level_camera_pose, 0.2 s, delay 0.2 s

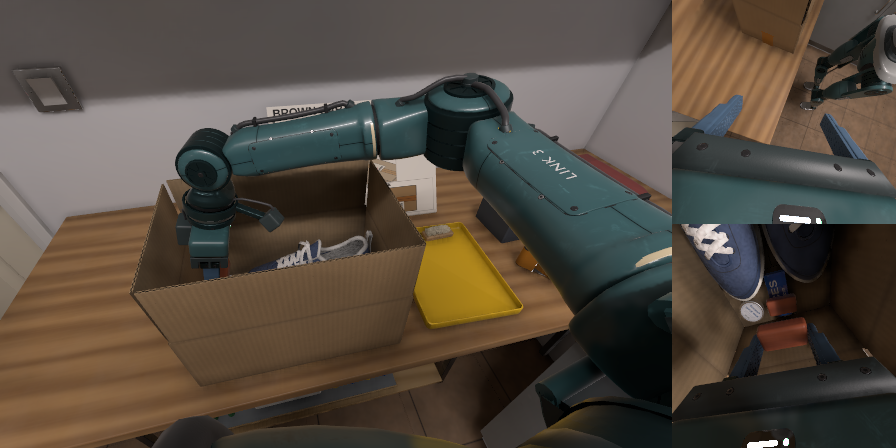R -198 396 320, -21 98 -5, 21 -1 -98, 59. L -507 229 104, 53 82 23, 39 1 -92, 110. Base. Head -23 42. Camera 544, 0 67 74, 100 0 0
R450599330479598495521499402059 L373557276553582523539501408110 B500500500 E500500

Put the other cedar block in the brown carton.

R448616329479598495521500402049
